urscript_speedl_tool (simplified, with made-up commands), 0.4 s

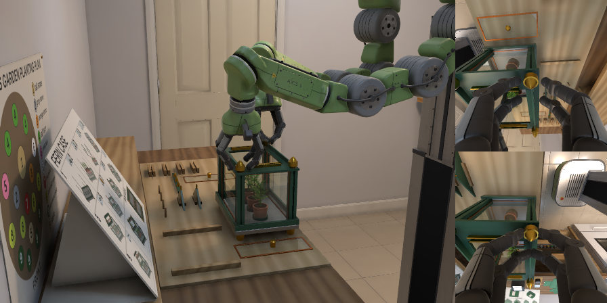R 119 332 1296, 7 96 -28, 96 0 27, 17, tips 19 -16 146, 18 17 146, -18 5 142, -18 -5 142. L 26 332 1082, -5 96 29, -99 0 -14, 31, tips 18 23 146, 18 -24 147, -18 -23 146, -18 23 146. Base. Camera 550, 0 27 96, 100 1 0

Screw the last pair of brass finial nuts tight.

right: speedl(in_tool([0.000, 0.000, 0.001, 0.00, 0.00, 0.00]), a=5)
right: rq_move(252)
right: set_thumb([-0.001, 0.005, -0.004])
right: set_index([0.000, -0.004, -0.004])
right: set_middle([0.000, -0.008, -0.005])
right: set_ring([0.000, 0.008, -0.006])
left: speedl(in_tool([0.001, 0.007, 0.000, -0.13, 0.00, -0.43]), a=5)
left: rq_move(191)
left: set_thumb([0.000, 0.000, 0.000])
left: set_index([0.000, 0.000, 0.000])
left: set_middle([0.000, 0.000, 0.000])
left: set_ring([0.000, 0.000, 0.000])
set_base([0.000, 0.000, 0.000])
